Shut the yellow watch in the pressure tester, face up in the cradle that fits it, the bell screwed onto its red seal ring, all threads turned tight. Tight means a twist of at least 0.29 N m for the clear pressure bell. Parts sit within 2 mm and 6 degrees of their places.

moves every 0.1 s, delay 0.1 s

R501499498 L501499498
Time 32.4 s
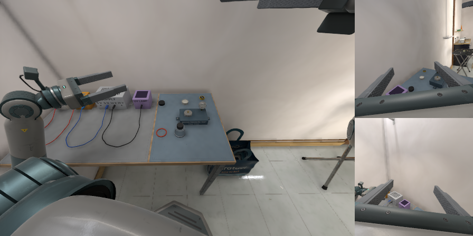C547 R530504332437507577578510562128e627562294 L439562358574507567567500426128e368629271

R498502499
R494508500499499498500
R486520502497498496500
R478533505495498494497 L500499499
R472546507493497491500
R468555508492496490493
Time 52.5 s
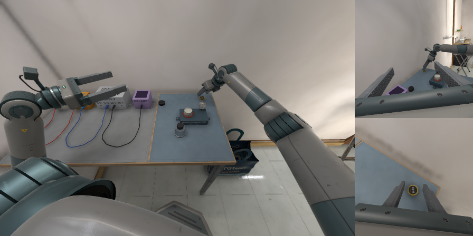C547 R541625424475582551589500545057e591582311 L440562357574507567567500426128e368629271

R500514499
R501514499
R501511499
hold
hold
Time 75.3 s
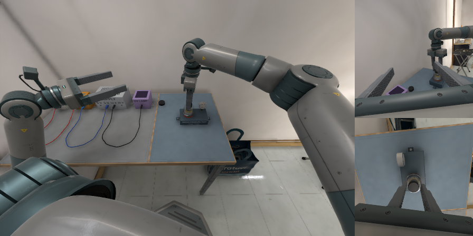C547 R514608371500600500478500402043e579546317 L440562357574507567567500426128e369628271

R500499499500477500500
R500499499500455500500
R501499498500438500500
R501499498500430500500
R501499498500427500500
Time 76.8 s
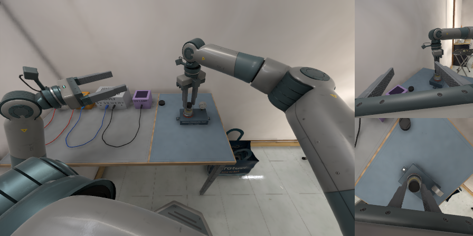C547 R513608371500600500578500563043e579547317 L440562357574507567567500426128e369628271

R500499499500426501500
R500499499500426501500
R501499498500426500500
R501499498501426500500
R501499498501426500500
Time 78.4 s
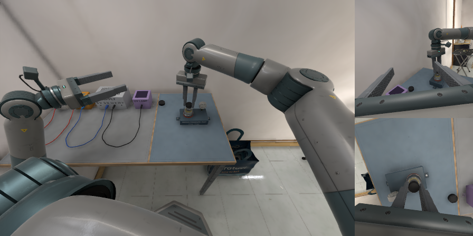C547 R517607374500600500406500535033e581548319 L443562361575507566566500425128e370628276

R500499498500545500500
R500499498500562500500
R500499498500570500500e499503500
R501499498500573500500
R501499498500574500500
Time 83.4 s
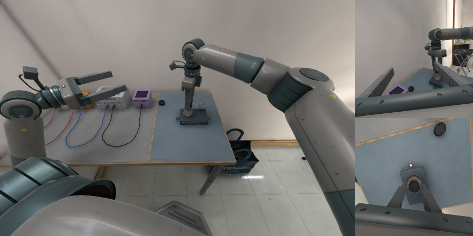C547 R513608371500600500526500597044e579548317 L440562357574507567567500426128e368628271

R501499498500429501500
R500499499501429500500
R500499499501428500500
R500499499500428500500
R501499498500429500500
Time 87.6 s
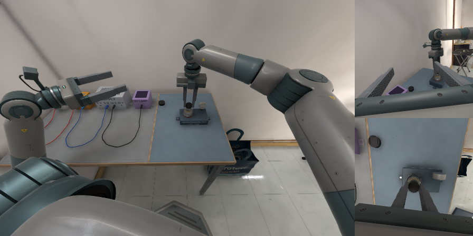C547 R517608374500600500598500482033e581548319 L443562361575507566566500425128e370628276

R500499497500570500500
R500499498500563500500
R500499498500553500500
R500499498500539500500
R500499498500527500500
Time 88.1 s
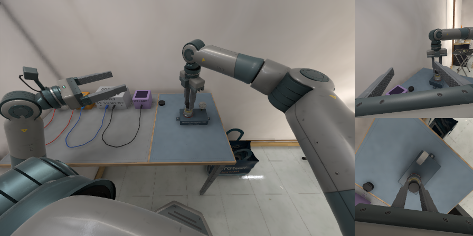C547 R517608374500600500544500410033e581548319 L443562361575507566566500425128e370628276

R500499498500520500500
R500499498500517500500
R500499498500516500500
R500499498500516500500
R500499498500517500500
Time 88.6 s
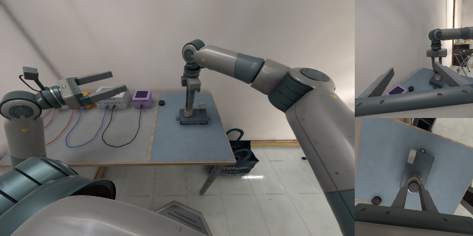C547 R517608374500600500515500401033e581547319 L443562361575507566566500425128e370628276

R500499498500498500500
R501499499
hold
hold
hold
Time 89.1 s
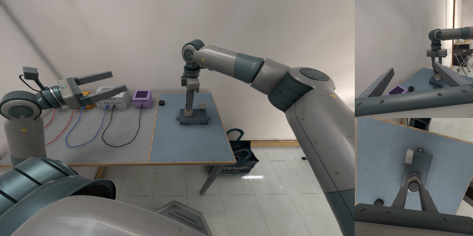C547 R514609372501600500510500401033e579548317 L440562357574507567567500426128e369628271

R501499498500499500500
R501499498500502500521
hold
hold
hold
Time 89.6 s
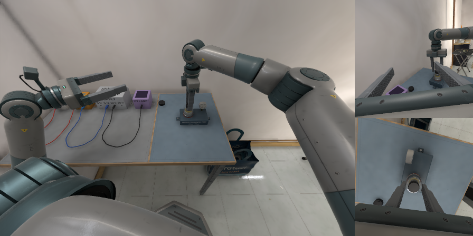C547 R514609371500600500510500401054e579548317 L440562357574507567567500426128e369628271

R501498499
R501493499
R501486498
R501473496
R502462493
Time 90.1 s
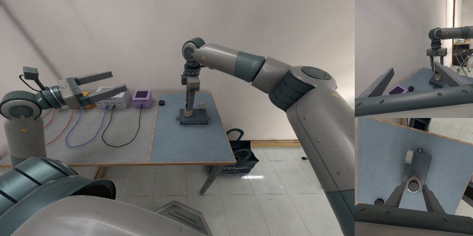C547 R514606371500600500510500400054e579547317 L440562357574507567567500426128e369628271

R504455488
R506456482
R507465481
R506477483
R504487489
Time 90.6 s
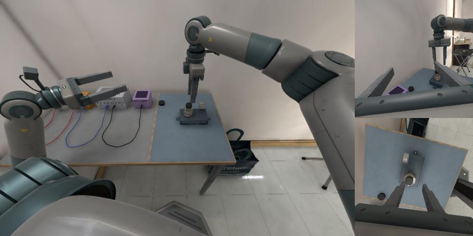C547 R515591366500600500510500401054e582538316 L440562357574507567567500426128e369628271

R502494493
hold
hold
hold
hold
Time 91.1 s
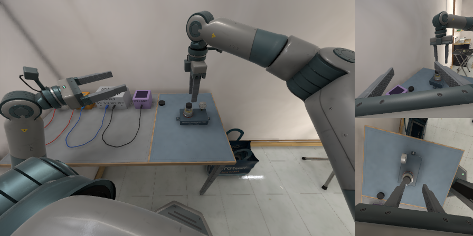C547 R516589364500600500510500400054e584536315 L440562357574507567567500426128e369628271

hold
hold
hold
hold
hold
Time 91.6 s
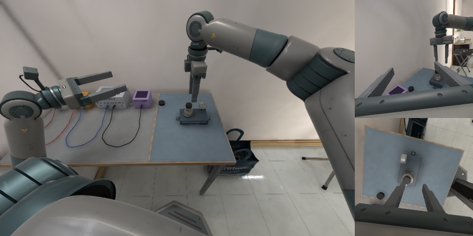C547 R516589364500600500510500400054e584536315 L440562357574507567567500426128e369628271

done
